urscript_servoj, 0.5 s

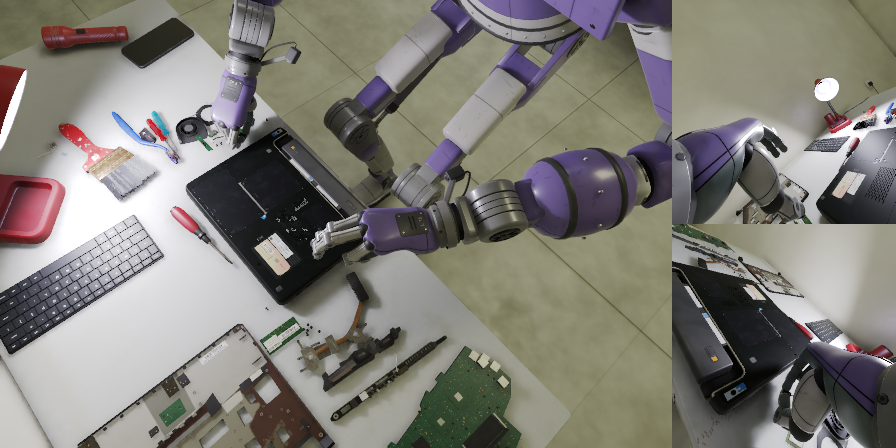R joints 27 50 -36 114 14 -38 29, 372 -184 7, 0 1 -100, 90 43 0, 0, tips 17 36 106, 19 56 108, 7 44 65, -10 42 57. L joints 7 42 -10 124 33 -6 -5, 427 163 150, 53 -30 -79, -69 39 -61, 71, tips 15 -4 125, 24 -89 126, 7 -90 125, -10 -40 66. Torso joints 227. Base. Camera 655 340 788, -35 -30 -89, -76 65 8
servoj([0.4625, 0.8740, -0.6362, 1.9953, 0.2373, -0.6644, 0.5003]) # right
rq_move(255) # right
set_thumb([0.017, 0.036, 0.106]) # right
set_index([0.019, 0.056, 0.108]) # right
set_middle([0.007, 0.044, 0.065]) # right
set_ring([-0.010, 0.042, 0.057]) # right
servoj([0.1260, 0.7346, -0.1721, 2.1581, 0.5845, -0.1123, -0.0802]) # left
rq_move(68) # left
set_thumb([0.015, -0.004, 0.125]) # left
set_index([0.024, -0.089, 0.126]) # left
set_middle([0.007, -0.090, 0.125]) # left
set_ring([-0.010, -0.040, 0.066]) # left
set_torso([0.227])
set_base([0.000, 0.000, 0.0000])

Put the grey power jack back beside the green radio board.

servoj([0.3859, 0.7540, -0.5542, 2.0016, 0.0773, -0.7574, 0.6092]) # right
set_thumb([0.018, 0.039, 0.104]) # right
set_index([0.019, 0.053, 0.106]) # right
set_middle([0.007, 0.045, 0.065]) # right
set_ring([-0.010, 0.043, 0.057]) # right
servoj([0.1262, 0.7336, -0.1721, 2.1579, 0.5839, -0.1129, -0.0806]) # left
set_thumb([0.015, -0.003, 0.125]) # left
set_base([0.000, 0.000, 0.0001])
